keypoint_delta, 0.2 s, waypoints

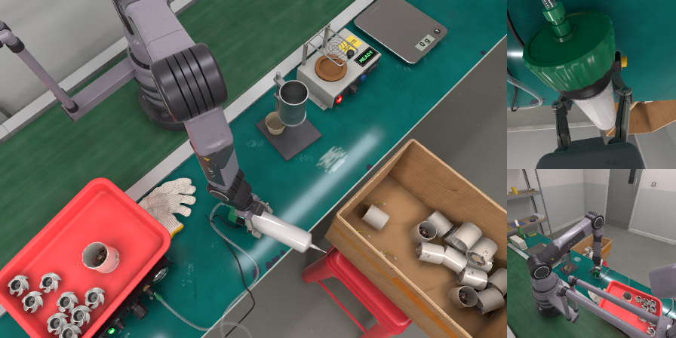R -21 883 228, 32 93 -15, 45 -1 89, 49. Camera 909, -4 93 38, 100 5 0

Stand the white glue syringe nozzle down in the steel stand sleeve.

R500491501508499513492501483
